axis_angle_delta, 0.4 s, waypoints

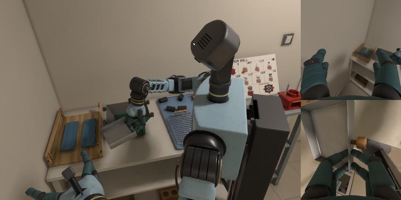R 412 -74 237, 14 23 -96, -69 -67 -26, 0, tips 19 -7 131, 19 7 130, -19 7 130, -19 -7 131. L 368 394 490, 88 -43 -21, -43 -90 7, 112, tips 19 66 131, 19 -66 131, -19 -66 131, -19 66 131. Base. Camera 52 622 897, 30 -79 -54, -95 -32 -6

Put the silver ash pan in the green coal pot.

right position: 1.1 0.5 0.2; rotation: -0.16 0.08 -0.98 27.0; thumb: 0.0 1.5 -0.7; index: 0.0 -2.0 -1.1; middle: 0.0 -1.8 -0.9; ring: 0.0 2.3 -1.4
left position: 0.0 0.0 0.0; rotation: 0.35 -0.82 -0.46 0.1
base: 0.0 0.0 0.0
